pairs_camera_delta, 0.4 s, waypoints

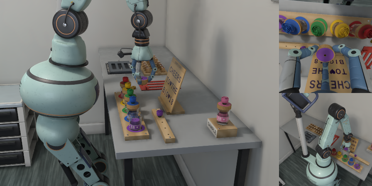R 10 -59 1362, 0 93 38, 29 -36 88, 43, tips 0 -29 146, 25 15 146, -26 14 146. Base. Camera 594, 1 -93 -37

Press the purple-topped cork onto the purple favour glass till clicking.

position x=-15 y=+56 z=-142 rotation rx=-0.5 ry=-1.3 rz=-0.3 grip=-15 thumb thumb_x=+0 thumb_y=+27 thumb_z=-12 index index_x=-31 index_y=-17 index_z=-19 middle middle_x=+33 middle_y=-20 middle_z=-21 | base forward=+0 left=+0 turn_left=+0.0
